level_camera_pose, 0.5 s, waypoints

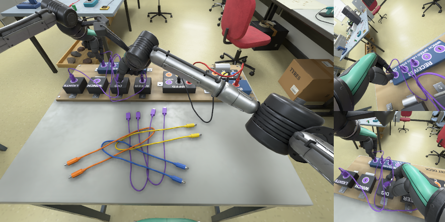R -169 334 439, -56 83 0, 8 6 100, 0, tips 9 38 124, 25 55 126, 7 45 63, -10 43 56, -22 41 51. L -270 331 559, -2 100 1, 0 1 -100, 0, tips 15 -39 124, 16 -54 125, 7 -44 63, -10 -42 56, -22 -42 52. Base. Head 0 40. Camera 400, 0 77 64, 100 0 0
R458584360444583500508506600000t500500500i500500500m500500500r500500500l500500500 L432583390498600501500501400000t500500500i500500500m500500500r500500500l500500500 B500500500 E500500

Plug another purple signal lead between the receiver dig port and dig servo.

R457585361444583500509506599000t508517494i495482492r500501499l501501500 L432584390498600498500498400000t500507500i499492500m499501505r500502508l501502505 E501500
